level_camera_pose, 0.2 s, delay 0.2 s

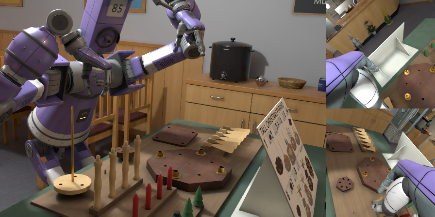R -184 214 983, 0 100 0, 97 0 23, 10, tips 15 29 125, 16 64 126, 6 44 74, -10 40 66. L 94 90 1169, 0 100 0, -75 -1 67, 72, tips 15 12 123, 16 -106 124, 6 -44 74, -10 -40 66. Base. Camera 485, 2 25 97, 100 -6 0
R454553496500600500597500523010t500500500i500500500m500500500r500500500 L523523542500600500425499567072t500500500i500500500m500500500r500500500 B500500500

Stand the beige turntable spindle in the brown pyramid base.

L523522543500600500425500567072 B516492497
